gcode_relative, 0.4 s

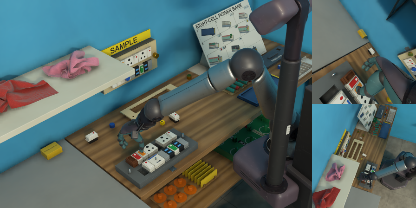R 369 461 82, 4 -8 -100, 85 52 -1, 57, tips 15 10 124, 24 82 125, 7 83 125, -10 41 59, -21 40 54. Base. Camera -785 955 1148, 73 -38 -57, -50 -87 -5

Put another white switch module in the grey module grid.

G91 G1 X36.6 Y10.3 Z1.5 A-5.4 B-6.5 C31.9 S58.0
M100 (thumb) -0.1 1.1 -0.2
M100 (ring) 0.2 -0.3 5.0
M100 (little) 0.4 -0.5 3.1
